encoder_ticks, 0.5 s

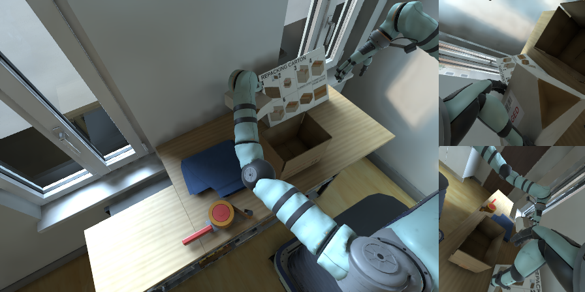R joints 78 64 -43 87 144 -102 0, 499 -202 434, 0 -1 -100, 25 97 -1, 70, tips 13 -2 104, 18 81 106, 3 81 105. L joints 78 29 -31 53 96 -85 -32, 677 102 347, 39 9 -92, -22 97 0, 81, tips 13 21 98, 18 -97 99, 4 -96 102. Torso joints 328. Base. Camera 140 478 983, 51 -21 -83, -48 -88 -7
2941,2779,1564,3037,3682,888,2051,70,13,-2,104,18,81,106,3,81,105,2936,2373,1690,2649,3138,1081,1680,81,13,21,98,18,-97,99,4,-96,102,328,0,0,2048

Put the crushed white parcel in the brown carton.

2940,2781,1565,3039,3683,889,2051,70,13,-1,104,18,81,106,3,81,105,2936,2374,1689,2653,3139,1080,1683,81,12,4,104,17,-77,105,4,-84,104,329,0,0,2048
